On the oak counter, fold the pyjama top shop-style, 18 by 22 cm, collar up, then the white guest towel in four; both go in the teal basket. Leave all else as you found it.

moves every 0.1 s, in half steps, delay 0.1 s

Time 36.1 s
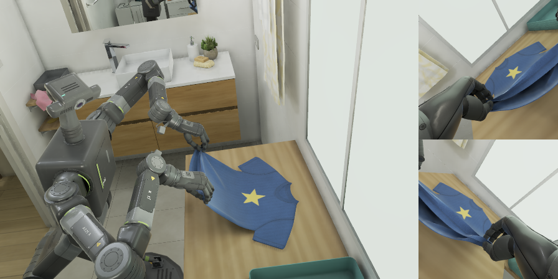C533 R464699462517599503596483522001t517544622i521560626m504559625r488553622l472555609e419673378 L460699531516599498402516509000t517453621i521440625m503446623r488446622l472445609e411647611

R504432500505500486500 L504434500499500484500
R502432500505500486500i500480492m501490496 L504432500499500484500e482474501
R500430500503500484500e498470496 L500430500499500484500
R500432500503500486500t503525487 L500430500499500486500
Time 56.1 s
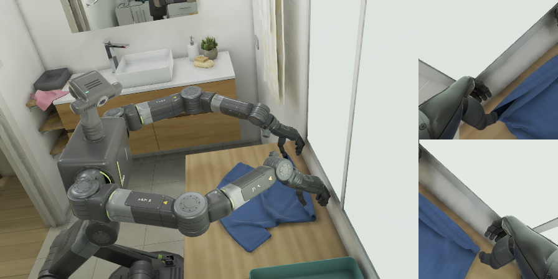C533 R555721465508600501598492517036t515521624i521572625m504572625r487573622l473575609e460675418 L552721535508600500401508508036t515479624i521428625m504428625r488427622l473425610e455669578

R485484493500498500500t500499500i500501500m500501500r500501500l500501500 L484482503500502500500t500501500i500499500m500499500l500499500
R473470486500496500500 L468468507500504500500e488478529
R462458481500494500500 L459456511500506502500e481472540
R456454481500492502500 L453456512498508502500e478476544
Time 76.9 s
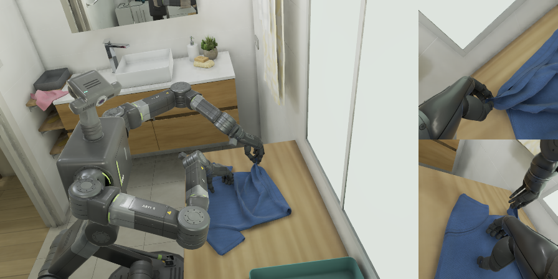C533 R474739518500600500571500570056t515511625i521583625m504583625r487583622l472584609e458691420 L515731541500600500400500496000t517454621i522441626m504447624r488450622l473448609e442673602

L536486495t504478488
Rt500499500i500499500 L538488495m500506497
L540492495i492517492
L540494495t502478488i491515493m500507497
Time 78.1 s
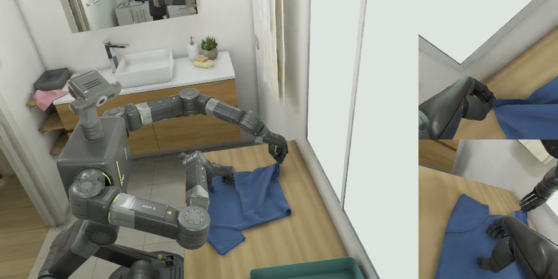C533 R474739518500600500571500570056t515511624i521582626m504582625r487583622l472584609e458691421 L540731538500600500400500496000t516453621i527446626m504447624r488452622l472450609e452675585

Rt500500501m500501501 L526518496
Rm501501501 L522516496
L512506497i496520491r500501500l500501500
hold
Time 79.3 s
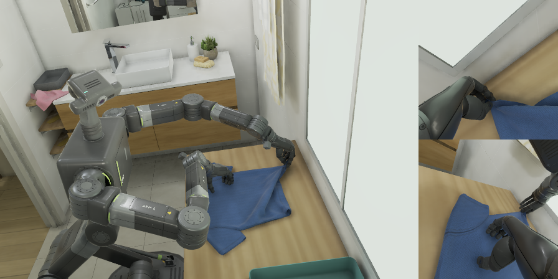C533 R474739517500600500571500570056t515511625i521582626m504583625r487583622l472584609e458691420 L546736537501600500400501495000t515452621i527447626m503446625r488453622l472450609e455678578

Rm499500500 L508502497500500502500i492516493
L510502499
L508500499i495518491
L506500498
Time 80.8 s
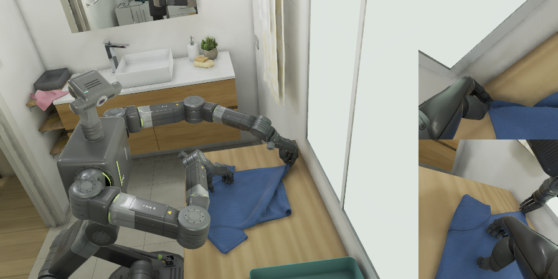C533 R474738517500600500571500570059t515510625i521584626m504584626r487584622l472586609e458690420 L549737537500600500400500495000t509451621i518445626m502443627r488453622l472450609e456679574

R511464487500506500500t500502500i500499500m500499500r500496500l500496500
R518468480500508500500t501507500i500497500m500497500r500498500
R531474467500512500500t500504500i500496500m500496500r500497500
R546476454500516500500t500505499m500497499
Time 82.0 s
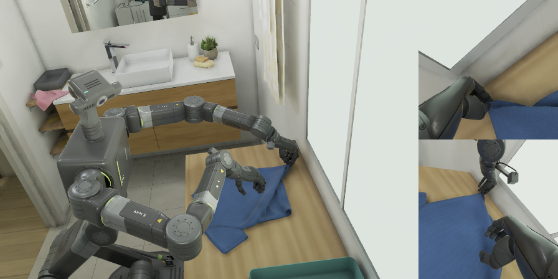C533 R506725489502600501591497541035t515524624i521572625m504575625r487573622l472575610e454682404 L549737537500600500400500496000t509451621i518445626m502443627r488453622l472450609e456679575

R563508461502518496500t500508500i500496500m500491500r500495500
R558510467502516498500t500503500i500496500m500496500r500495500l500495500e502500506
R554514470500514498500t500504500i500494500m500495500r500495500l500495500
R550514476500514496500t500503500i500496500m500496500r500495500l500494500
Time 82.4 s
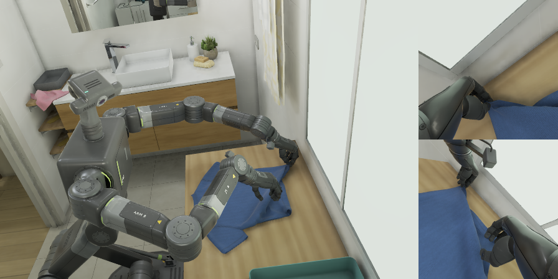C533 R520727481504600501596496528024t515528624i521568625m504567625r487567622l472570610e454683404 L549737537500600500400500496000t509451621i518445626m502443627r488453622l472450609e456679575

R544516478500512496500i500496500m500496500r500496500l501495500
R541514483500510498500t500503500i500496500m500496500
R529510488500508498500i500499500m500499500
Rt501512496i500494498m500497499
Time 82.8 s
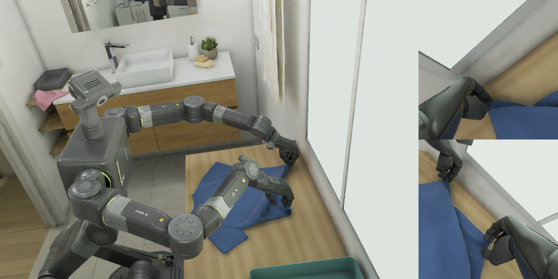C533 R530730476505600501598494520016t515531624i521562625m504562625r487562622l473563610e455684407 L549737537500600500400500496000t509451621i518445626m502443627r488453622l472450609e456679575

R500500500t500501500i500499500m499500500
Rt500507498i500496499m500498499
Rt499495502i500502501m500500501
Rt500501500i500499500m500499500
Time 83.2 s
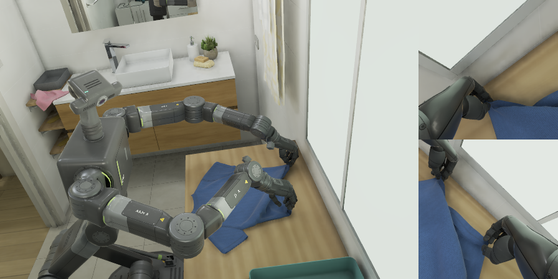C533 R532731475506600501598494518006t516538623i521558624m504560624r487561622l473563610e455684408 L549737537500600500400500496000t509451621i518445626m502443627r488453622l472450609e456679575

Rt501507498i500496499m500497499
R498496502t500497501i500501501m500500501
Ri500503501m500501501
hold
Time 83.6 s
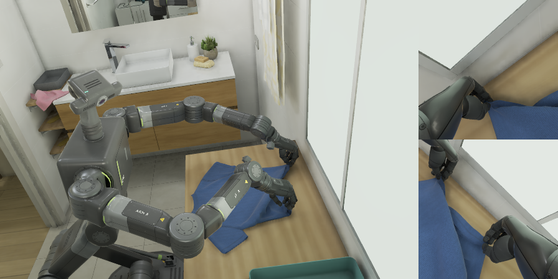C533 R532731476506600501598494518006t516538623i521558625m504560625r487561622l473563610e455684408 L549737537500600500400500496000t509451621i518445626m502443627r488453622l472450609e456679575

hold
R498506500
R496514500
R496520500
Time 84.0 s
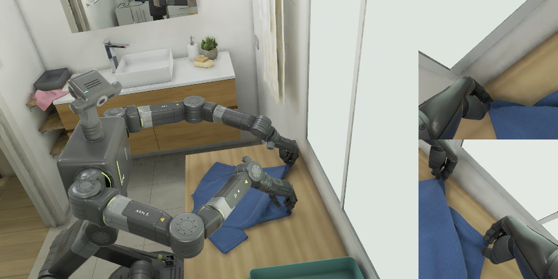C533 R532732476506600501598494518012t515533624i521560625m504560626r487561622l473563610e455685408 L549737537500600500400500496000t509451621i518445626m502443627r488453622l472450609e456679575

R498522500502500498500
R498522500
R498518498
hold
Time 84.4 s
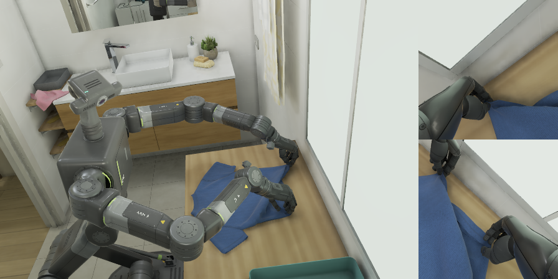C533 R532737476507600502598493518012t515533624i521560625m504560625r487561622l473563610e455687408 L549737537500600500400500496000t509451621i518445626m502443627r488453622l472450609e456679575

R498502500
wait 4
R498500500
R498502500
R498504500
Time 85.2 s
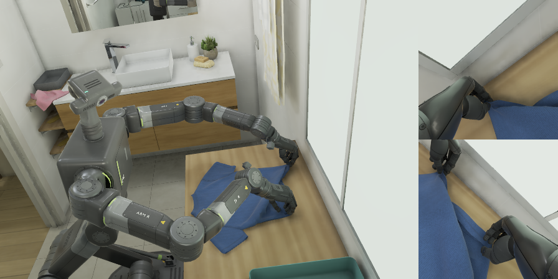C533 R532738476507600502598493518012t515533624i521560625m504560625r487561622l473563610e455688408 L549737537500600500400500496000t509451621i518445626m502443627r488453622l472450609e456679575

R498504500
R498502500
R498502500
hold
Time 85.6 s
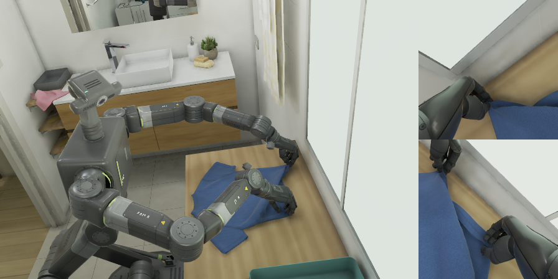C533 R532739476507600502598493518012t515533624i521560625m504560625r487561622l473563610e455689408 L549737537500600500400500496000t509451621i518445626m502443627r488453622l472450609e456679575

R500502498t500498500i500502500m500503500r500502500l500502500
R504502496
R505502494t500495500i500505500m500506500r500503500l500503500
R505502492500502502500m500506500
R507502491t499494500i500506500m500507500r500503500l500504500
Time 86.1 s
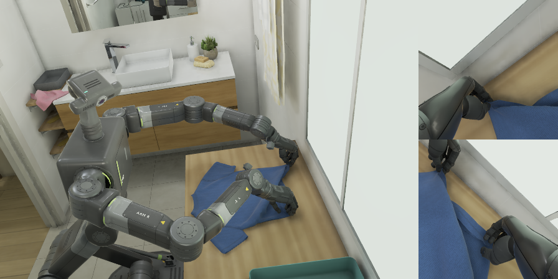C533 R533739475507600502598493518016t516531624i521562625m504562625r487563622l473565610e455689409 L549737537500600500400500496000t509451621i518445626m502443627r488453622l472450609e456679574

R507502489498504500500t499494500i500505500m500505501r500503500
R509502489498504500500t499492500i500507500m500506501r500504500l500504500
R509502487t498493500
R509502487500502502500t498492500i500506500m500505500r500504500l500504500
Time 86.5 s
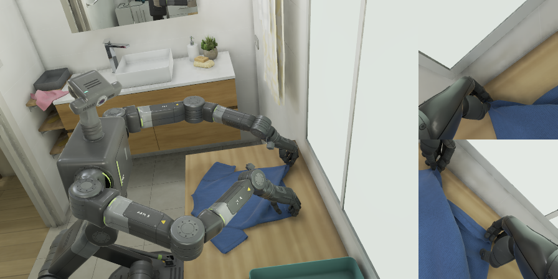C533 R534739474506600501598494516028t516526624i521569625m504569625r487567622l473569610e455689409 L549737537500600500400500496000t509451621i518445626m502443627r488453622l472450609e456679574

R509502485500504502500m500504500
R511502487t498493500i501505500m500505500r500504500l500504500
R511502487498504500500t499497500i500503500m500503500r500501500l500501500
R511502487t499498500
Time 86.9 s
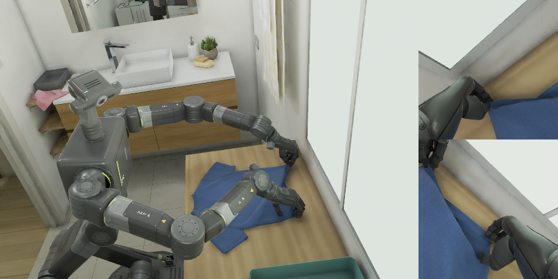C533 R537739472505600501599495514039t515520624i521575625m504574625r487571622l473573610e455688410 L549737537500600500400500496000t509451621i518445626m502443627r488453622l472450609e456679575

R511502485498502502500t500500501i500499500m500499500r500503500l500503500
R511502485500502502500t500499501i500500501m500501500r500505500l500505500
R511502487500504500500t499499501m500501500
R511502487500504500500t499497500i500503500m500503500r500504500l500504500
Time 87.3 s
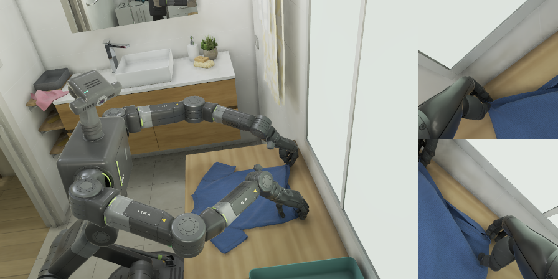C533 R539739469503600501599497513043t516518624i521576625m504575625r487575622l473577610e456688411 L549737537500600500400500496000t509451621i518445626m502443627r488453622l472450609e456679575

R511502487t498497500
R511502487498502500500t498495500i500504499m500503500r500504500l500504500
R509502487498502500500t497496500i500502500
R507502487498504500500t497495500i500503500m500504500r500504500l500504499
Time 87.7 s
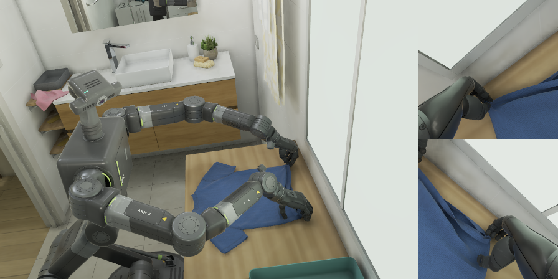C533 R542739467502600501599497511050t516513624i521579625m504579625r487579622l472581610e456688412 L549737537500600500400500496000t509451621i518445626m502443627r488453622l472450609e456679574

R507500489
R505500490500502500500t497496500i500504500m500504500r500504500l500504500
R505502492t497497500l500502500
R503502492l500501500
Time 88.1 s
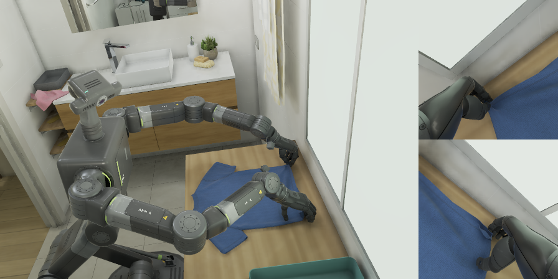C533 R543739466502600500600498509059t516508624i521582625m504583625r487583622l472586609e457687413 L549737537500600500400500496000t509451621i518445626m502443627r488453622l472450609e456679575

hold
Rt498500500i500499500r500498500l500499500
Rt500506500i500497500m500499500r500494500l500494500
Rt500511500i500494500m500497500
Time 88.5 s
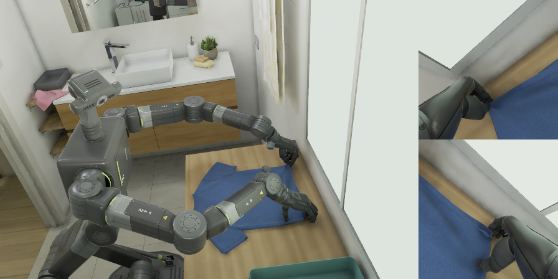C533 R544739465501600501600499508063t515506625i521584625m504584625r487585622l472586609e457687413 L549737537500600500400500496000t509451621i518445626m502443627r488453622l472450609e456679575

Rt500512500
Ri500496500m500497500r500497500l500497500
Rt499505499i500497500m500497500r500495500l500496500
Rm500496500r500494500l500495500
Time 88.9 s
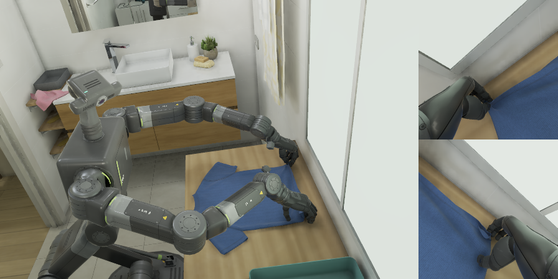C533 R544739465501600500600499508050t516515625i521578625m504581625r487579622l472580609e457687413 L549737537500600500400500496000t509451621i518445626m502443627r488453622l472450609e456679575

Ri500498500r500495500l500496500
Rt499501500m500497500l500497500
Rr500498500l500498500
Ri500499500r500498500l500498500
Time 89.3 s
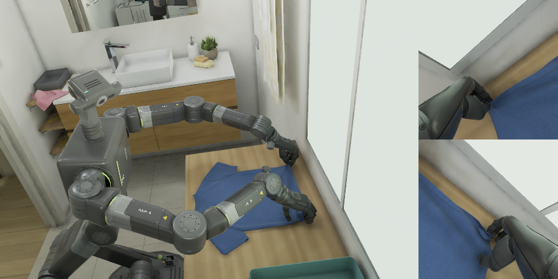C533 R544739465501600500600499508045t516516624i521576625m504576625r487572622l472574609e457687413 L549737537500600500400500496000t509451621i518445626m502443627r488453622l472450609e456679574

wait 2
R500488498500500500500
R502476498t499498500i500503500m500502500r500504500l500503501
R504468500498500500500t499493500i500508500m500507500r500511500l500511501
R502466500t500490500i500511500m500511500r500516500l501512500
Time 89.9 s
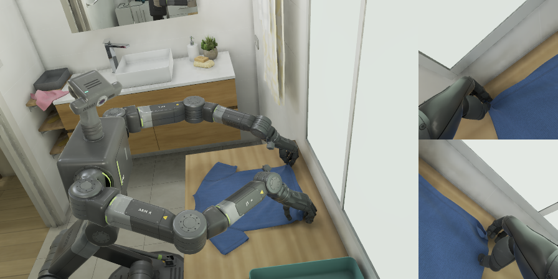C533 R544737464501600500600499508045t515516624i521576625m504576625r487571622l472574609e457686413 L549737537500600500400500496000t509451621i518445626m502443627r488453622l472450609e456679575

R500466502500498500500i500509500l501512499
R498466500500496500500t500500501i500501500m500501500r500503500l500503499
R490472505500494500500t500499500i500501500m500501500r500501500l500502500
R483476511500492500500t500501500i500499500m500499500r500499500l500499500
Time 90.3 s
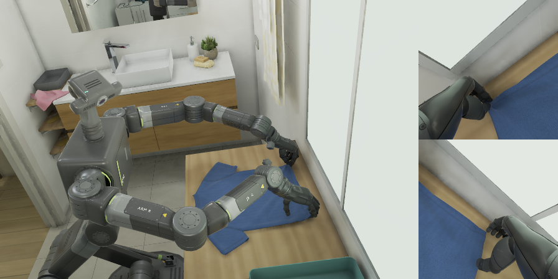C533 R545731465501600500600499510064t515507624i521586625m504586625r487586622l473588609e457684413 L549737537500600500400500496000t509451621i518445626m502443627r488453622l472450609e456678575

R470476523500486500500
R455476536500482500500t500502500i500498500m500498500r500498500
R442476547500476500500t500505500i500498500m500499500l500499500
R428478558500470502500t500502500i500498500m500498500e497492486
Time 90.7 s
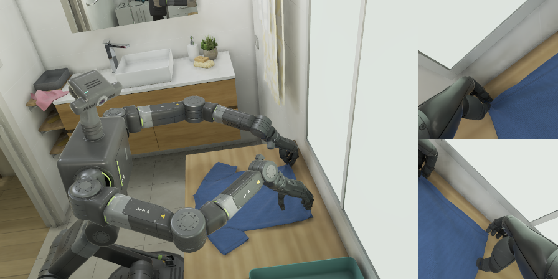C533 R539727469501600500598499519062t515508624i521585625m504585625r487585622l473587609e457682410 L549737537500600500400500496000t509451621i518445626m502443627r488453622l472450609e456678575

R421480565500468502500t500504500i500498500r500498500l500498500
R418484571500468500500t500509500i500495500m500497500r500497500l500497500
R416490575500466500500t500501500i500499500m500500501
R418492575500468502500t500505500i500496500m500498500r500497500l500498500
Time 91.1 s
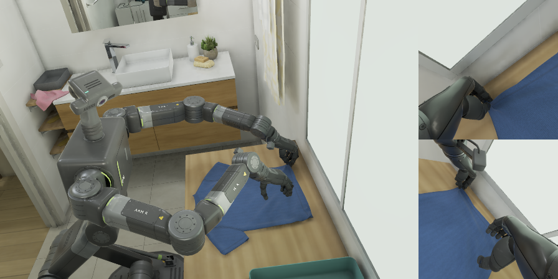C533 R524723482501600500592499540053t515514624i521582625m504583625r487583622l473584610e456681408 L549737537500600500400500496000t509451621i518445626m502443627r488453622l472450609e456679575

R422496573500470502500t500498500i500499500m500497500
R422498575500470502500t500501500i500497500r500497500e508500525
R420502579500472500500t500501500i500499500m500499500l500498500e511500531
R420502583500472500500t500507500i500496500m500499500r500497500l500497500
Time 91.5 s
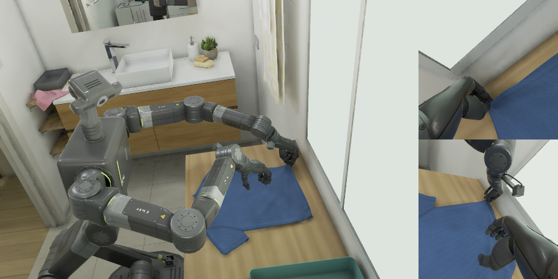C533 R508722498500600499580500559049t515516624i521579625m504580625r487579622l473582610e457682411 L549737537500600500400500496000t509451621i518445626m502443627r488453622l472450609e456679575

R420508583500472500500t500501500i500499500
R424508582500474502500t500506499i500496499m500497499r500498500l500497500
R430508582500476502500t500499500i500498500m500498500l500500499
R438508579500478500500t500501500i500499500m500499500r500497500l500497500
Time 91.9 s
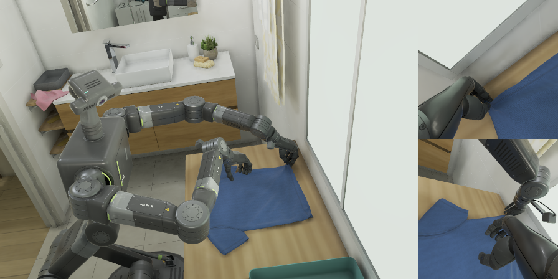C533 R492724515500600499567500574042t515520624i521576625m504579625r487577622l473579610e460684420 L549737537500600500400500496000t509451621i518445626m502443627r488453622l472450609e456679575

R448510574500482500500t500508499i500496500m500498500l500498500
R458510570502486500500t500501500i500497500m500496500r500497500l500496500e505504558
R469512561502490500500m500495500
R476512554500490500500t500497500m500496500r500498500
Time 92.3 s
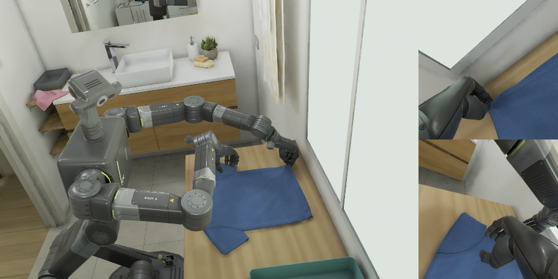C533 R481726532500600499557501583034t515525624i521572625m504576625r487574622l472576609e461685433 L549737537500600500400500496000t509451621i518445626m502443627r488453622l472450609e456679575

R482516550500492500500t500504500i500499500m500501500
R484516547502494500500t500500501m500499500
R487518543502494500500t500502500i500499500
R489516537t500498500i500501500m500498500
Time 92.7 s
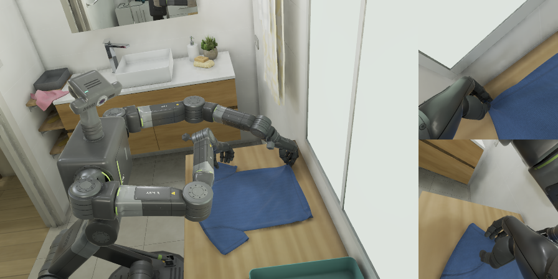C533 R477730543500600499552501586033t515524624i521571625m504574625r487572622l472574609e461687443 L549737537500600500400500496000t509451621i518445626m502443627r488453622l472450609e456679575

R493516533500498498500i500501500
R494516529500498498500
R495510516
hold
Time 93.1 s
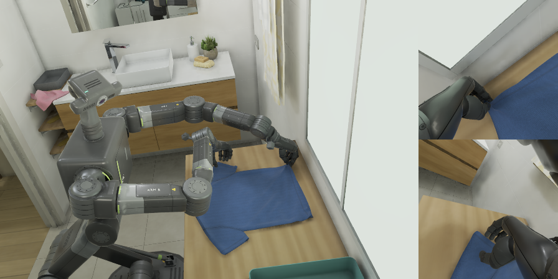C533 R476734551500600499549501587034t515523624i521572625m504572625r487572622l472574609e460689451 L549737537500600500400500496000t509451621i518445626m502443627r488453622l472450609e456679575

R498496498
hold
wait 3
R500498496
hold
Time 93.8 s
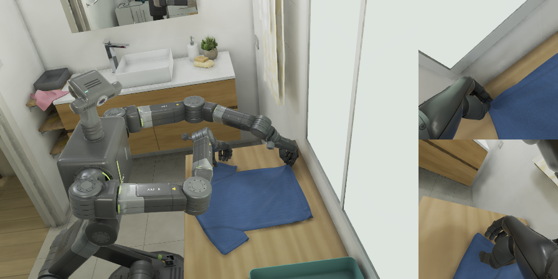C533 R476734551501600499549500587034t515523624i521572625m504572625r487572622l472574609e459689451 L549737537500600500400500496000t509451621i518445626m502443627r488453622l472450609e456679574

hold
hold
R498502498
R496506496
R496510496502500502500
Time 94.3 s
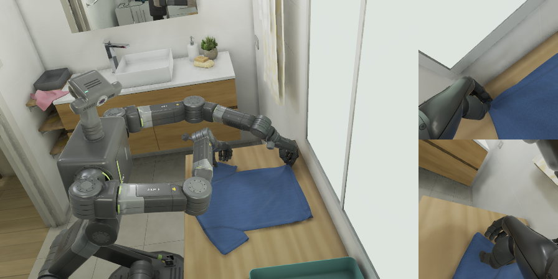C533 R476735551501600499549500587034t515523624i521572625m504572625r487572622l472574609e459690451 L549737537500600500400500496000t509451621i518445626m502443627r488453622l472450609e456679575

R498512496
R500512496
R498508496
R498504498
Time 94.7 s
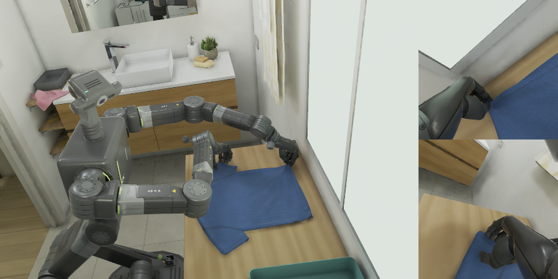C533 R475737551500600500549500587034t515523624i521572625m504572625r487572622l472574609e459692450 L549737537500600500400500496000t509451621i518445626m502443627r488453622l472450609e456679575

hold
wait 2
R498498498
R498500498
R498504498
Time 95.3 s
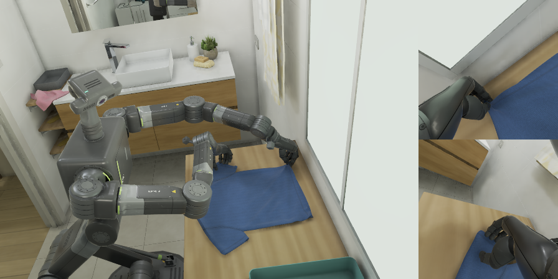C533 R475738551500600500549500587034t515523624i521572625m504572625r487572622l472574609e459692450 L549737537500600500400500496000t509451621i518445626m502443627r488453622l472450609e456679575

R498506498
R498506498
R498504498
R498506498
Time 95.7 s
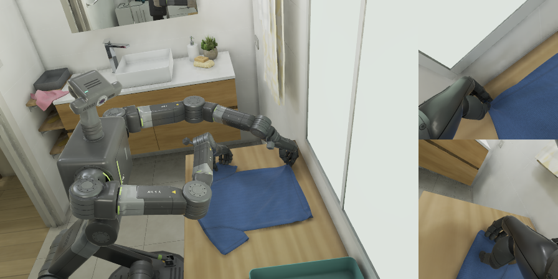C533 R475739551500600500549500587034t515522624i521572625m504571625r487572622l472574609e459693450 L549737537500600500400500496000t509451621i518445626m502443627r488453622l472450609e456679575

hold
Rr500497500l500496500
Rt501511498i500496499m500498499r500495500l500495500
Rt502521495i500490498m500495499
Rt503528491i500486497m500493498l500498500
Rt502524491i499487497m500492499r500498500l500497500
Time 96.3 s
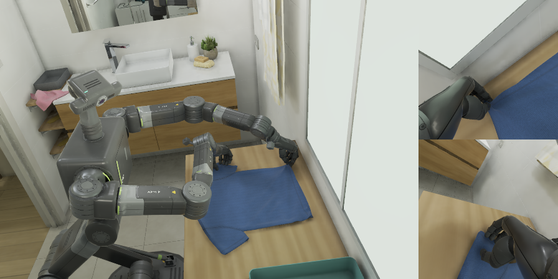C533 R475740551500600500549500587022t516531623i521567624m504569624r487567622l472570609e459693450 L549737537500600500400500496000t509451621i518445626m502443627r488453622l472450609e456679574

Rt501514495i499491498m500494499r500496500l500496500
R498502496t500505499i500494499m500496500r500496500l500495500
R498504496t500501501i500495500r500495500l500495500
Rt500497502i500497500m500499501r500496500l500496500
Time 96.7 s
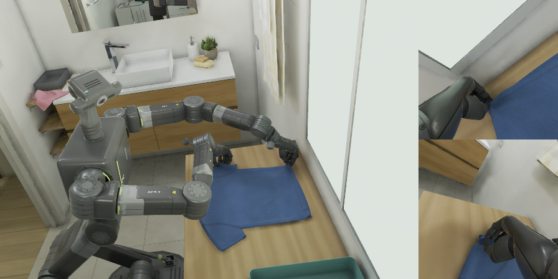C533 R475740551500600501549500587000t517546619i520561623m504562623r487564622l472566609e459693450 L549737537500600500400500496000t509451621i518445626m502443627r488453622l472450609e456679574

R498506496t499495502i500498500m500500501r500496500l500497500
Rt499495502i500499500m500500501l500497500
Rt499494502i500500501
Rt500502500i500498500m500499500
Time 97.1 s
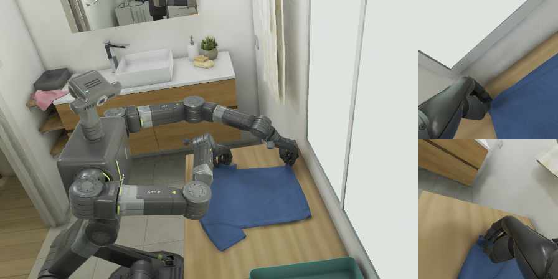C533 R475740551500600501549499587003t516542621i521559624m504561624r487559622l472561609e459693450 L549737537500600500400500496000t509451621i518445626m502443627r488453622l472450609e456679574

Rt501511496i500493498m500497499r500499500
Rt503521491i500488496m500494498
Rt503520490i500488495m500494498r500498500l500499500
R498504496t502520490m500494498
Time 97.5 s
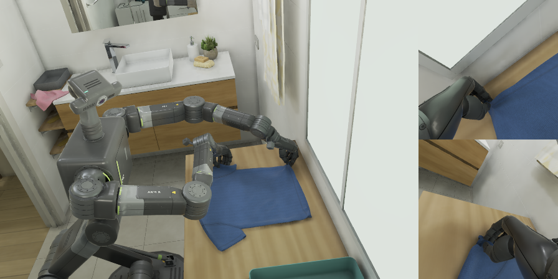C533 R475740551500600501549499587000t516543621i521558624m504559623r487558622l472560609e459693450 L549737537500600500400500496000t509451621i518445626m502443627r488453622l472450609e456679574

Rt502520490i499487495l501498500
Rt502520490r500499499
R496506496i499486495m501494498r500499499
Rt502521490r500499500l500499500
R498506496r500499500
Ri499485495m500493498l500499500
Rr500499500
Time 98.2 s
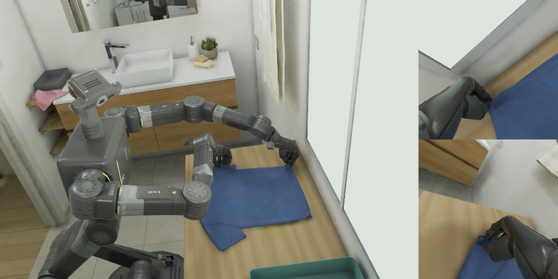C533 R475740551500600501549499587000t517544621i522558625m504557624r487555621l473557609e459693450 L549737537500600500400500496000t509451621i518445626m502443627r488453622l472450609e456679574

Rt502522489m500492497r500498500l500499500
R496506496i498484494l500498500
R496500494t502523488 L498494498
R495492492498498500500m500492497r500499500 L498490498
R497484490t503524488 L500488498
R497476490498498500500i500483493r500499500 L500488496500498500500
